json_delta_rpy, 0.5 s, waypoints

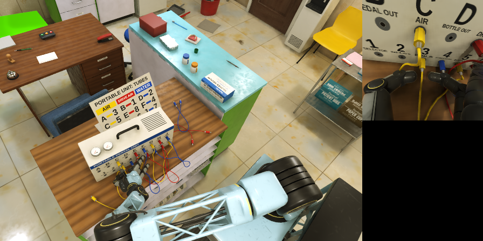R 673 200 32, 75 -27 -60, -21 -96 17, 24, tips 0 -25 157, 30 121 160, 0 22 161, -30 123 159. Base. Camera 147 449 1303, 36 -47 -80, -70 -71 9

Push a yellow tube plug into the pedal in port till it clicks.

{"arm": {"position": {"x": -49.4, "y": 25.1, "z": 44.8}, "rotation": {"roll": 0.0, "pitch": -0.1, "yaw": 0.0}, "grip": 0.16, "thumb": {"thumb_x": 0.0, "thumb_y": 0.0, "thumb_z": 0.8}, "index": {"index_x": 0.0, "index_y": 3.9, "index_z": -3.4}, "middle": {"middle_x": 0.0, "middle_y": 0.7, "middle_z": -0.1}, "ring": {"ring_x": 0.0, "ring_y": 2.4, "ring_z": -2.3}}, "base": {"forward": -0.1, "left": 0.0, "turn_left": 0.0}}
